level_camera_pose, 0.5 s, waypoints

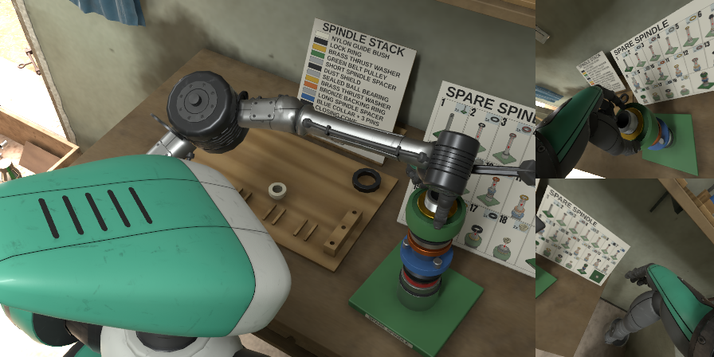R 430 645 445, 1 100 2, 59 -2 81, 96, tips 15 -12 123, 21 106 124, 4 106 125, -13 107 122, -28 104 102. L 224 760 630, 0 100 2, -15 2 -99, 43, tips 15 -6 125, 15 -84 126, 6 -43 72, -10 -41 64, -22 -39 58. Base. Camera 1050, -4 74 67, 100 5 0
R608661361501600502559498581096t500500500i500500500m500500500r500500500l500500500 L556690407500600502485502401043t500500500i500500500m500500500r500500500l500500500 B500500500

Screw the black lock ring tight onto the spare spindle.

R607661361 L543691423500600502484502401049t500503499i499494500m500500501r500499501l501501501
